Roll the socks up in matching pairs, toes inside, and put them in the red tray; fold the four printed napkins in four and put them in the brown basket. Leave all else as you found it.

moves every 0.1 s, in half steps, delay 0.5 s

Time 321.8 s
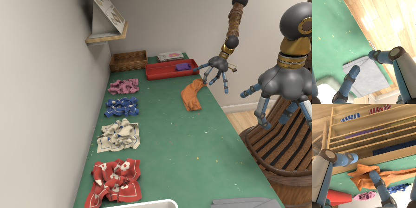C531 R569657562450586489432453443045t500468679i646500657m500532679r354500658e642551655 L577600376500600500595500531035t500527679i646500657m500473679r354500658e681526365

hold
hold
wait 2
R500500500498500502500t500494501m500506500
R498500498t500489501m500511500
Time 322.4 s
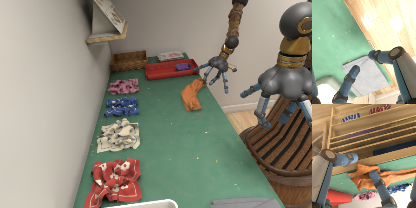C531 R569657562450586489432453443045t500468679i646500657m500532679r354500658e642551655 L577600376500600500595500531035t500527679i646500657m500473679r354500658e681526365

R496500498t500489500m500512500
R496498496m500508500
R496496496498500502500
R498496498
R498496498498500502500
R496496496
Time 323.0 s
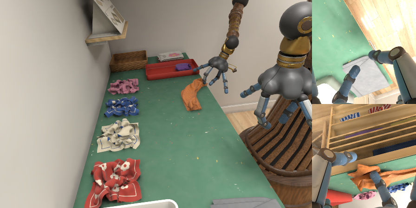C531 R569658562449585488433452444060t500460679i646500657m500539679r354500658e642551655 L577600376500600500595500531035t500527679i646500657m500473679r354500658e681526365

R496496498498498502500
R496496498
R494498498500500502500
R494498496498500502500
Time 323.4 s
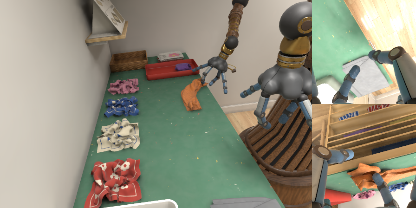C531 R567657561448585488433451444069t500456679i646500657m500544679r354500658e642552655 L577600376500600500595500531035t500527679i646500657m500473679r354500658e681526365

R492498496498500504500
R490498499498500504500
R492500496
R492498496498498502500
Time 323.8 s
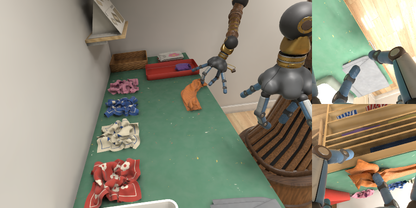C531 R566656560447584487434450444069t500456679i646500657m500545679r354500658e642552654 L577600376500600500595500531035t500527679i646500657m500473679r354500658e681526365

R494494498500500498500
R496490500502500494500
R498488498502500492500
R498486500501500490500
